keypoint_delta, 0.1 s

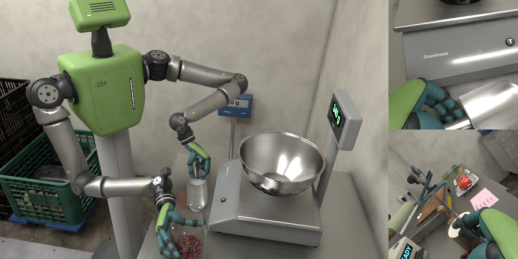R -19 695 539, 78 17 -61, -62 0 -79, 96, tips 15 -27 114, 21 100 126, 4 94 125, -12 94 122, -28 103 103. L 9 752 872, -17 85 -50, -99 -14 9, 10, tips 15 -32 124, 24 -60 125, 6 -54 125, -10 -40 60, -21 -40 54. Camera 775, 0 53 85, 100 0 0

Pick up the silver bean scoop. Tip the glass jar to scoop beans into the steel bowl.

R500500499496500496503500505t500524510i500484503m500488499r500493500l500500500 L500500500509501499490498501t501489497i499506498m500506497r500499497l500499498
